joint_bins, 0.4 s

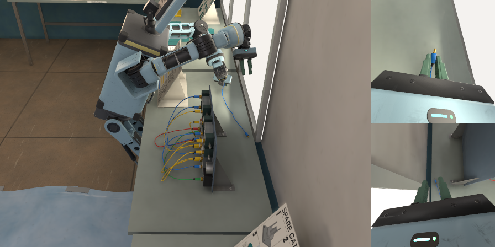R joints 141 3 -117 65 96 -108 129, 583 -147 361, 12 -62 -77, -98 -18 0, 26. L joints 110 26 -122 92 59 -88 144, 537 276 43, 24 60 -76, 93 -37 0, 12. Torso joints 444. Base. Camera 240 -1709 1218, 2 80 -61, 100 -1 1

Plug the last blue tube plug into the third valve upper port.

128 128 128 128 128 128 128 60 128 127 128 128 128 128 128 0 128 129 175 128
